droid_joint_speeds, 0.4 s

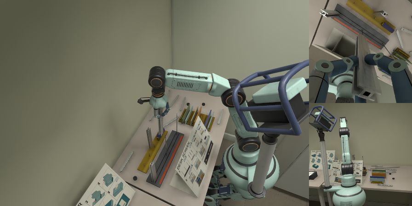R joints -12 8 62 -2 99 109, 447 86 476, 1 0 -100, -13 -99 0, 14, tips 0 -12 146, 14 8 146, -14 8 147. Torso joints 224. Base. Camera 229 728 1266, 24 -65 -72, -96 -27 -8

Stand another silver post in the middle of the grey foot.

[0.05, -0.16, 0.32, 0.00, -0.16, 0.09, 1.00, 0.000, 0.000, 0.000, 0.000, 0.000, 0.000, 0.000, 0.000, 0.000, 0.000, 0.000, 0.000, 0.000]
